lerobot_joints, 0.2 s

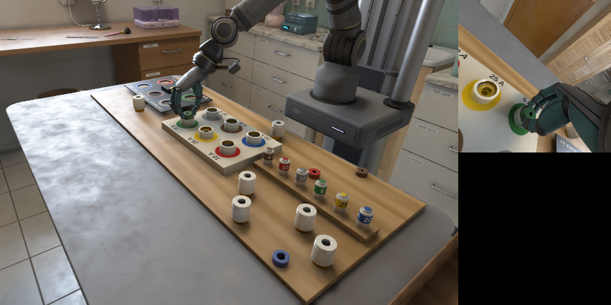R joints -11 26 -29 107 44 17 -38, 549 -99 66, 0 0 -100, 98 -20 0, 19, tips 13 24 104, 20 55 105, 5 55 105. Torso joints 498. Base. Camera 948 553 408, -55 -66 -52, -78 62 4
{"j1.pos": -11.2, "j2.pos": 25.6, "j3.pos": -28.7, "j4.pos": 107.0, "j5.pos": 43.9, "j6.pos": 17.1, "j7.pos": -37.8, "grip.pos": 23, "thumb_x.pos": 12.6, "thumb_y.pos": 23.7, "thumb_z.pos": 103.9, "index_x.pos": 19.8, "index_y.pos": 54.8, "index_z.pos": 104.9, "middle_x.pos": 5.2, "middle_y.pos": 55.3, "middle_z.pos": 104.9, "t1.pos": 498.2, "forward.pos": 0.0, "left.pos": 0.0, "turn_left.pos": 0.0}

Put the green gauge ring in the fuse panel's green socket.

{"j1.pos": -11.2, "j2.pos": 25.7, "j3.pos": -28.7, "j4.pos": 106.8, "j5.pos": 43.9, "j6.pos": 17.1, "j7.pos": -37.7, "grip.pos": 5, "thumb_x.pos": 12.6, "thumb_y.pos": 26.7, "thumb_z.pos": 103.9, "index_x.pos": 19.8, "index_y.pos": 53.8, "index_z.pos": 104.9, "middle_x.pos": 5.2, "middle_y.pos": 53.3, "middle_z.pos": 104.9, "t1.pos": 498.2, "forward.pos": -0.1, "left.pos": 0.0, "turn_left.pos": 0.0}
